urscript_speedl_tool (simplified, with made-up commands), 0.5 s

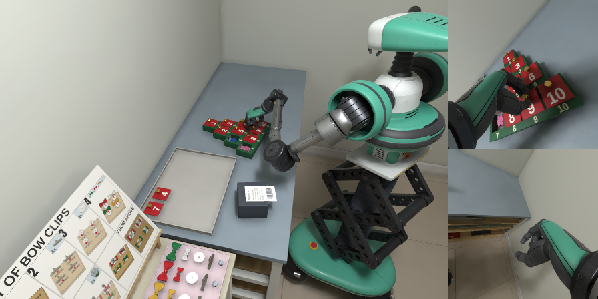R 733 583 1431, 0 100 0, -57 0 82, 10, tips 15 29 124, 15 65 126, 6 44 74, -10 40 66, -22 39 59. L 144 872 1209, -1 100 -3, 92 0 -40, 9, tips 16 -35 124, 24 -58 126, 6 -59 125, -10 -42 57, -21 -41 52. Base. Camera 928, 0 64 77, 100 0 0

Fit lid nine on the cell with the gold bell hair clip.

right: speedl(in_tool([0.000, 0.000, 0.000, 0.00, 0.00, 0.00]), a=5)
right: rq_move(226)
right: set_thumb([0.000, 0.000, 0.000])
right: set_index([0.000, 0.000, 0.000])
right: set_middle([0.000, 0.000, 0.000])
right: set_ring([0.000, 0.000, 0.000])
right: set_little([0.000, 0.000, 0.000])
left: speedl(in_tool([0.001, -0.001, 0.005, 0.00, 0.00, 0.00]), a=5)
left: rq_move(255)
left: set_thumb([-0.001, 0.003, 0.000])
left: set_index([0.000, 0.000, 0.000])
left: set_middle([-0.001, -0.002, 0.000])
left: set_ring([0.000, 0.002, 0.002])
left: set_little([-0.001, 0.002, 0.002])
set_base([0.000, 0.000, 0.000])
